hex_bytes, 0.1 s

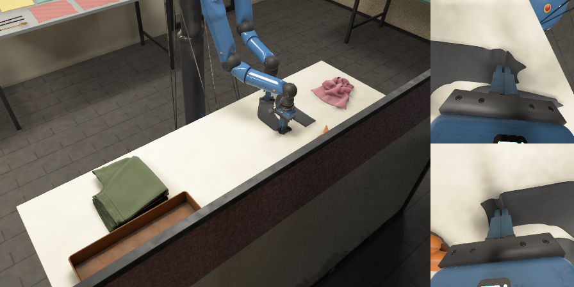R 340 1231 1406, 0 100 0, -61 0 80, 3. L 288 1231 1648, 0 100 0, 24 0 97, 4. Base. Camera 1246, 0 69 72, 100 0 0

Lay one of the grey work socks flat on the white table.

80080179B800800800FFF7FD8017A6800800800EE6800800800
